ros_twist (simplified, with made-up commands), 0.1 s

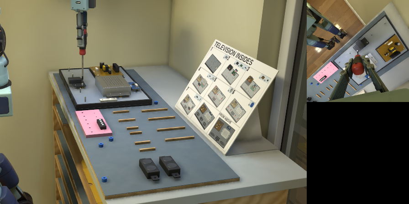R 383 220 228, 0 0 -100, 44 90 0, 30. Base. Camera 57 -1533 644, 32 88 -35, 95 -32 4

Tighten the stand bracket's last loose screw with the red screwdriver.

twist: {linear: {x: -0.002, y: -0.001, z: -0.042}, angular: {x: 0.00, y: 0.00, z: 0.20}}
gripper: {position: 0.016}
cmd_vel: {linear: {x: 0.000, y: 0.000}, angular: {z: 0.00}}
